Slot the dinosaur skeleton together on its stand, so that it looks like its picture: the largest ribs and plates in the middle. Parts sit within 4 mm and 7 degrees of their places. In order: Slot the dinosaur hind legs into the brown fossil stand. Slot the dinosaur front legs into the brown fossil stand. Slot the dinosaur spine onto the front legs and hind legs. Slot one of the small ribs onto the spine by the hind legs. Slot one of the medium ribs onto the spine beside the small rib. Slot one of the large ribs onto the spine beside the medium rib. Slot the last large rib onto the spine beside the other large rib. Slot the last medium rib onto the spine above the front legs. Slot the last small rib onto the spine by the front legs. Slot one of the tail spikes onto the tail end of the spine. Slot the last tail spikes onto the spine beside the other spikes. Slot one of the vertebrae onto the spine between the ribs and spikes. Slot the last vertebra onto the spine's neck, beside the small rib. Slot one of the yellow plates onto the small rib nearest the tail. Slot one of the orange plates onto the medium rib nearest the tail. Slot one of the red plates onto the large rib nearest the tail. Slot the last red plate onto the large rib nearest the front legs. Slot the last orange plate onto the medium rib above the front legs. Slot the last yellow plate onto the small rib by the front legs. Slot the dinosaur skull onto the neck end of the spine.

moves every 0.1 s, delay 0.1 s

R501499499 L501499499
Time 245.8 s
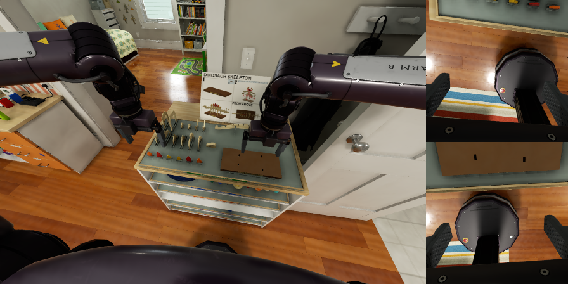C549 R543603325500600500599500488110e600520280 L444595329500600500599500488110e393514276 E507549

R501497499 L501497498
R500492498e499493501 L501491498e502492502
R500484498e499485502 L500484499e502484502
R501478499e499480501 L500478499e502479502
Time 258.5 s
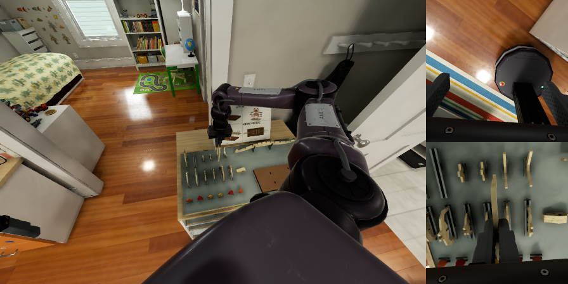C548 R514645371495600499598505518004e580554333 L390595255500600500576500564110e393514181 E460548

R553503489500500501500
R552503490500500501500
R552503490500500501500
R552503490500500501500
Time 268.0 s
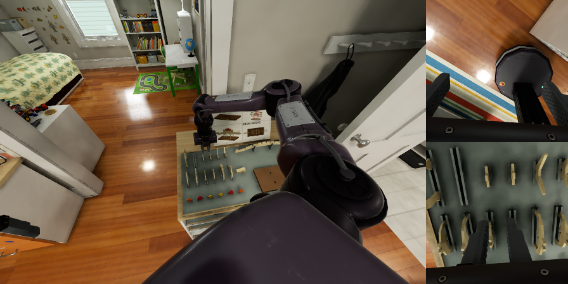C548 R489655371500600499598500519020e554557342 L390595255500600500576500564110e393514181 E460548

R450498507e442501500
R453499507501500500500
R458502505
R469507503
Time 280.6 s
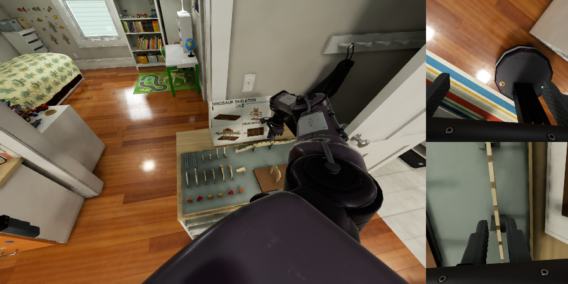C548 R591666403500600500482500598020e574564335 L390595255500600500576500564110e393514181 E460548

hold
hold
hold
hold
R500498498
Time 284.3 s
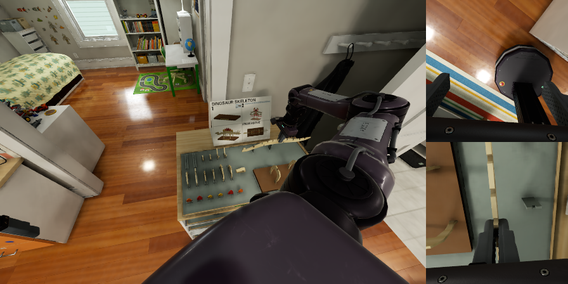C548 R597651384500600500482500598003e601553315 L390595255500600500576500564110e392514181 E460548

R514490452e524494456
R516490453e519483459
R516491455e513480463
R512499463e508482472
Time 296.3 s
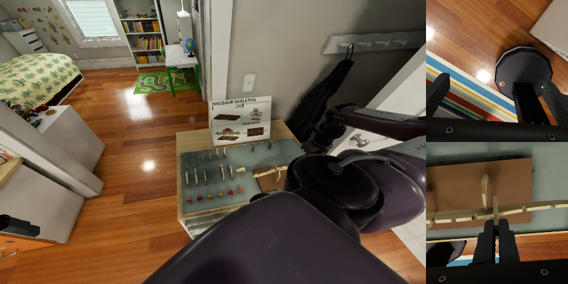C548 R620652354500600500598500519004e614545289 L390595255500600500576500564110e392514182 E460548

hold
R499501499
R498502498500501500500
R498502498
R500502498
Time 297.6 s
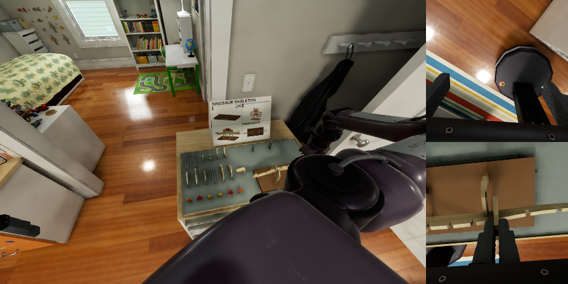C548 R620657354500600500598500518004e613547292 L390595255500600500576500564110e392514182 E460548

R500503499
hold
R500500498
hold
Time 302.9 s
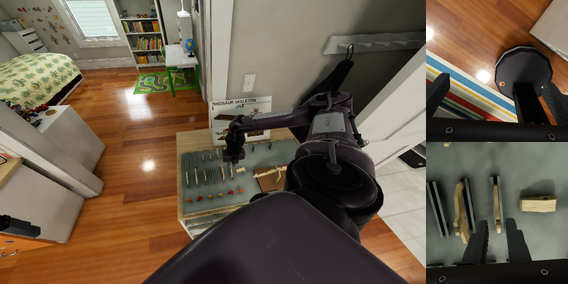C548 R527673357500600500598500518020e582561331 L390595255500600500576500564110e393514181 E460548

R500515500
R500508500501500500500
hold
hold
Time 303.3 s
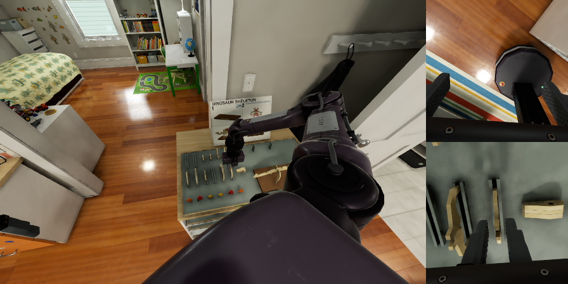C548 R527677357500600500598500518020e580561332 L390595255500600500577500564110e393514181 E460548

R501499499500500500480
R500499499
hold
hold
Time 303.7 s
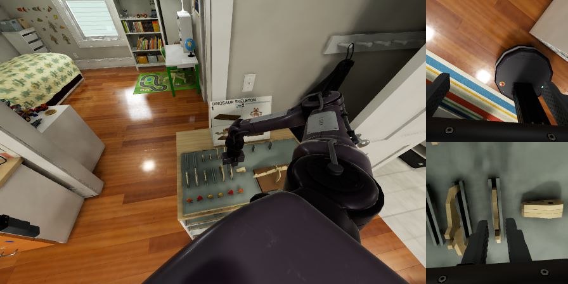C548 R527677357500600499598500518020e580561333 L390595255500600500576500564110e393514181 E460548

hold
hold
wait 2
R500498499
R500491499
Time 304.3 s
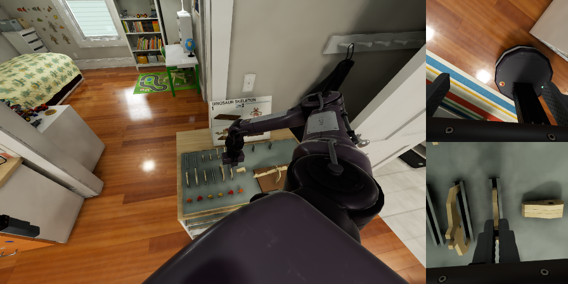C548 R527676357500600499598500518004e580560333 L390595255500600500576500564110e393514181 E460548

R501481499
R505470499
R510462498
R520460497
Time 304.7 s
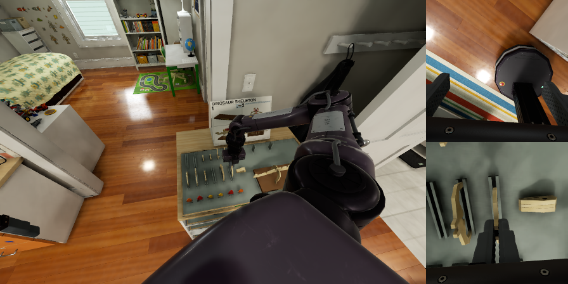C548 R528667357500600500598500518004e587557329 L390595255500600500576500564110e393514181 E460548

R530462497
R539467497
R545474497
R549480496
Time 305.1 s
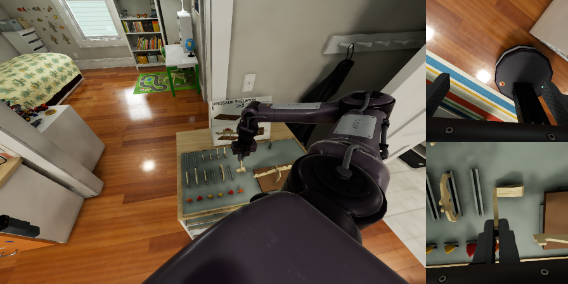C548 R542651356500600500598500518004e600553316 L390595255500600500576500564110e393514181 E460548

R550484496
R550488496
R550491496
R551492496
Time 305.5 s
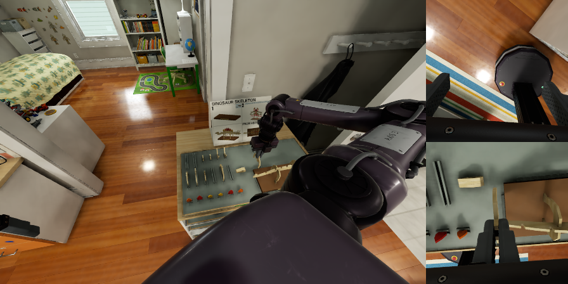C548 R564645355500600499598500518004e610551301 L390595255500600500576500564110e393514181 E460548

R551492496e509485476
R551492496e508481477
R551491496e504479482
R551492496
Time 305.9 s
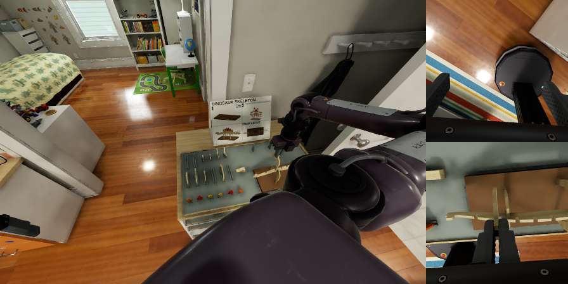C548 R587642354499600500598501518004e613543290 L390595255500600500576500564110e392514182 E460548

R550493496
R545498496501500499500
R538505496
R525513497
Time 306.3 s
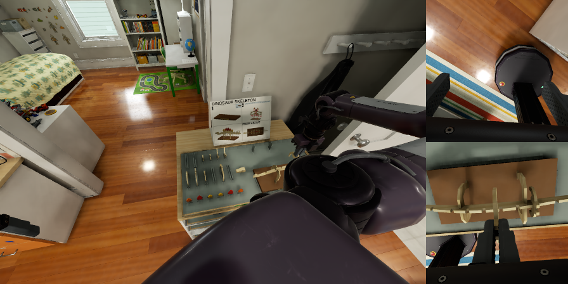C548 R607640353500600500598500518004e614540286 L390594255500600500576500564110e392514182 E460548

R511519498
R503520499500500500500
R501516499
R500509498
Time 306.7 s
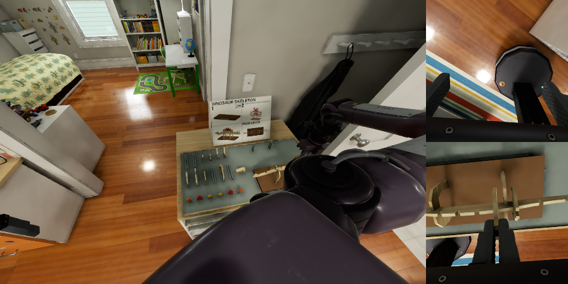C548 R612649353500600500598500518004e613541289 L389595255500600500576500564110e392514182 E460548

hold
hold
hold
R499500499
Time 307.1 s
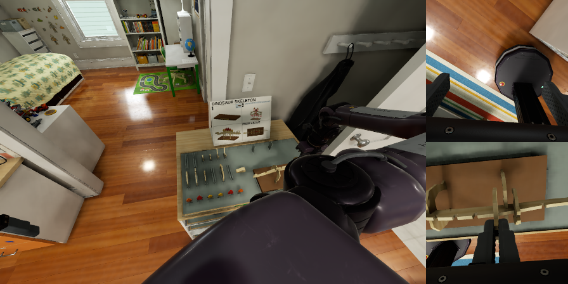C548 R613650353500600500598500518004e613542289 L390594255500600500576500564110e392514182 E460548

R498501499
R499502499
R499503499501500501500
R500503499
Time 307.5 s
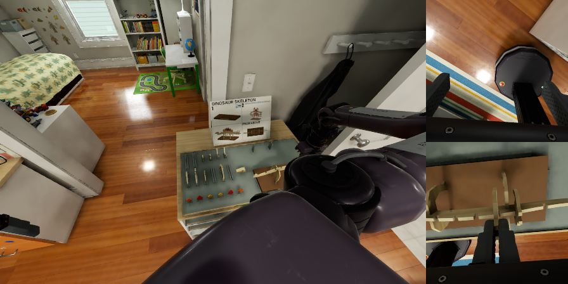C548 R612651353500600500598500518004e613542289 L390595255500600500576500564110e392514182 E460548

R500503498500500500500
R500504498
R500505499
R500505499
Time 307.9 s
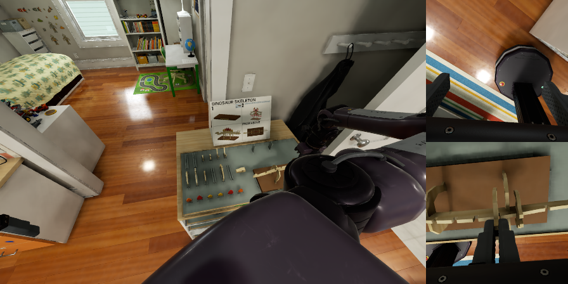C548 R612653353500600500598500518004e613542290 L390594255500600500576500564110e392514182 E460548

R500505498
R500505498
R500505499
R500503499
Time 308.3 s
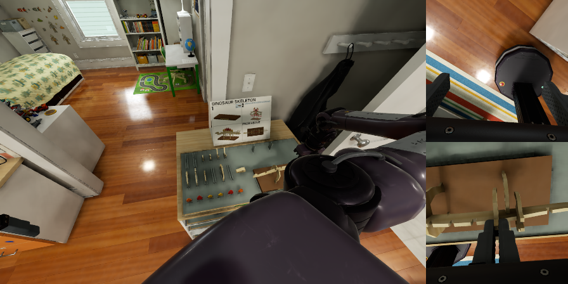C548 R612656353500600500598500518004e613543291 L390594255500600500576500564110e392514182 E460548

R499501499
R499500499
hold
hold
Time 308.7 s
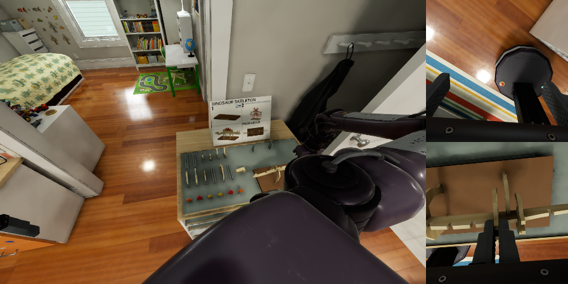C548 R612657353500600500598500518004e613543292 L390594255500600500576500564110e392514182 E460548

R500499499500500500511
hold
hold
R500499498
hold
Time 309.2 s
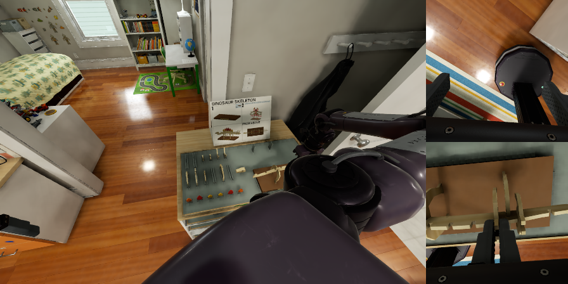C548 R612657353500600500598500518015e613543292 L390594255500600500576500564110e392514182 E460548

hold
R500498499
R500490499
R499483498500500500505e503500491
R494482498e502498493
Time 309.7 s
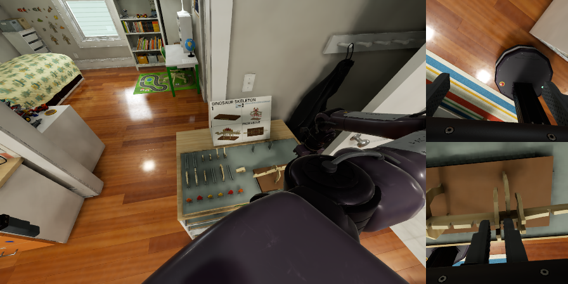C548 R612655353500600500598500518015e613543291 L390594255500600500576500564110e392514181 E460548

R487484499e501498496
R474491499
R461498500
R453503500
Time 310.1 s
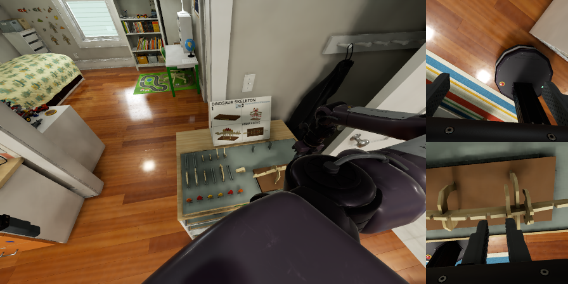C548 R606650353500600500598500518020e613543289 L389595255500600500576500564110e392514182 E460548

R451505500
R451504500
R451504500
R450504500
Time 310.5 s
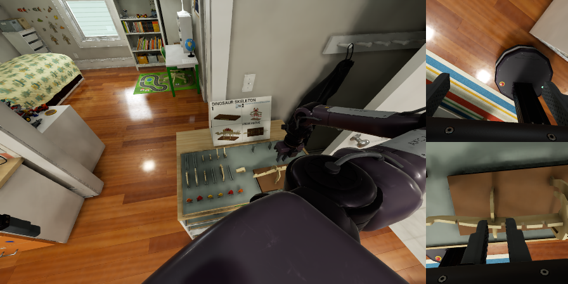C548 R582652353500600500598500518020e611546297 L390595255500600500576500564110e392514182 E460548

R450504500
R450504500
R450505499
R451505499
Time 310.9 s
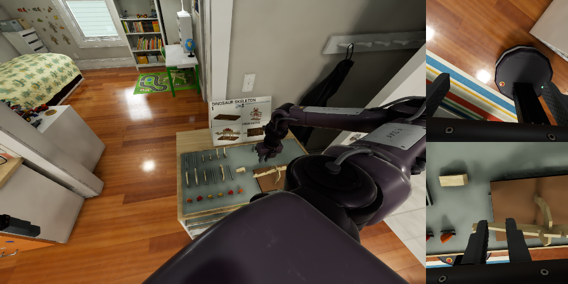C548 R563654354500600500598500518020e607549306 L390595255500600500576500564110e392514182 E460548

R451504500
R450504500
R450504500
R451505500
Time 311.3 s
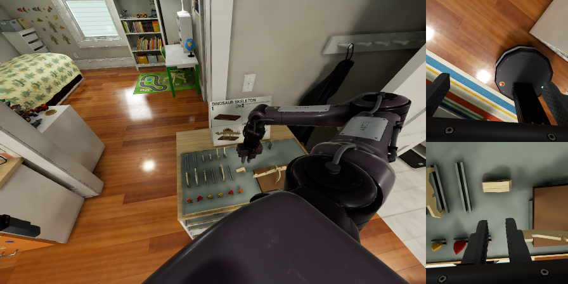C548 R538657354500600500598500518020e594555322 L390595255500600500576500564110e393514181 E460548

R452506500
R457510499e465511525
R465515499e466509521
R479517500
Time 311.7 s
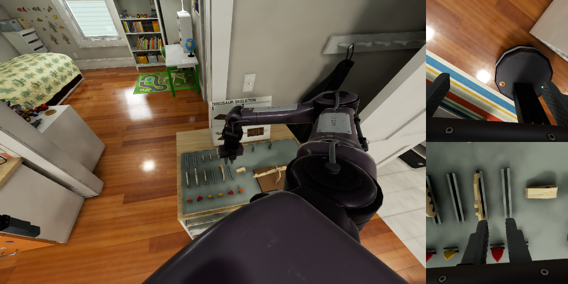C548 R518661354500600500598500518020e580560333 L390595255500600500576500564110e393514181 E460548

R492516499
R499509499
hold
R500499499
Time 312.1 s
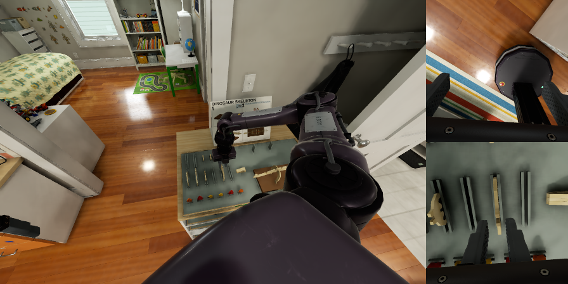C548 R515666355500600500598500518020e577562334 L390595255500600500576500564110e393514181 E460548

hold
R500500499
R500507499
R501514499501499500500
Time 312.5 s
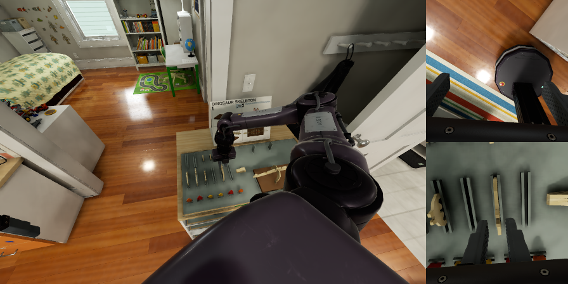C548 R514667355500600500598500518020e577562335 L390595255500600500576500564110e393514181 E460548

R501516499
R501515499500500500500
R500509499
hold
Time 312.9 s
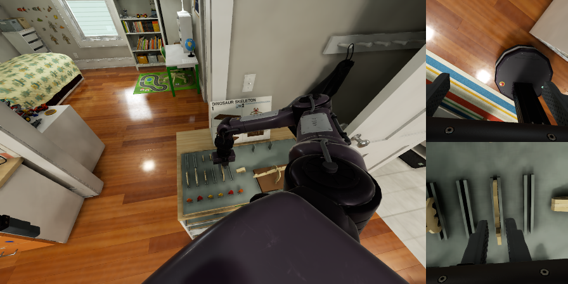C548 R515674355500600500598500518020e575565335 L390595255500600500576500564110e393514181 E460548

hold
R501498498500500500480
hold
R500499499
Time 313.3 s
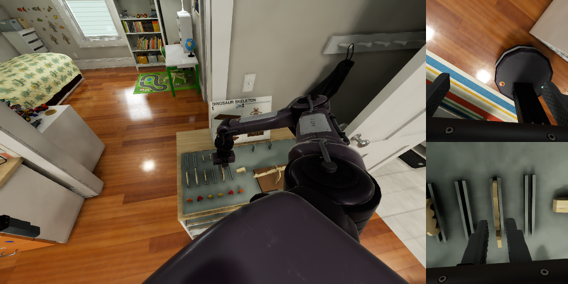C548 R515674354500600500598500519020e575564335 L390595255500600500576500564110e393514181 E460548

hold
hold
hold
hold
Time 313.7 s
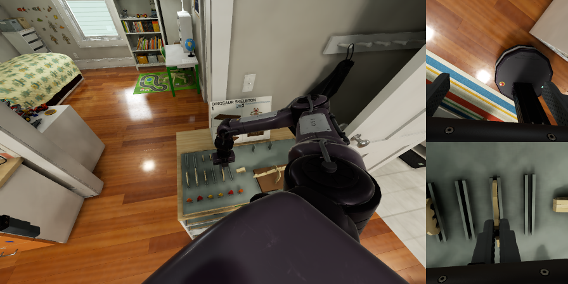C548 R514674355500600500598500519004e575565335 L390595255500600500576500564110e393514181 E460548

hold
R500498499
R500491499
R501482499
R507474498
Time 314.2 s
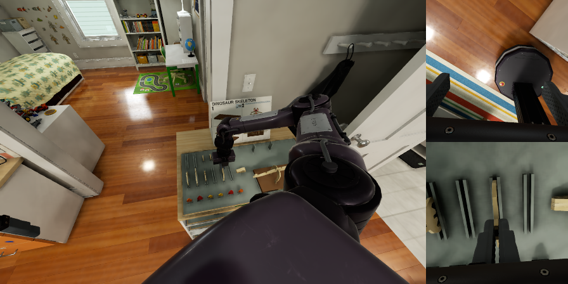C548 R514671354500600500598500518004e575564335 L390595255500600500576500564110e393514181 E460548

R517468498
R529468498
R540473497
R546478497
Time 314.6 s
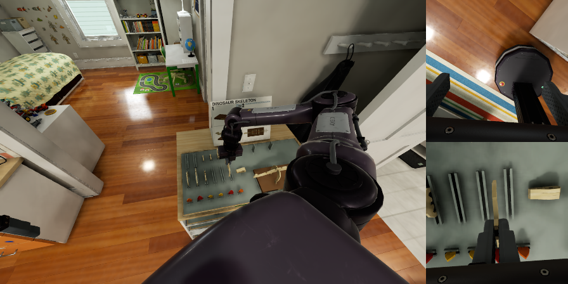C548 R524658354500600500598500519004e585559330 L390595255500600500576500564110e393514181 E460548

R548482497
R548484497
R547485497
R547485497e525493468
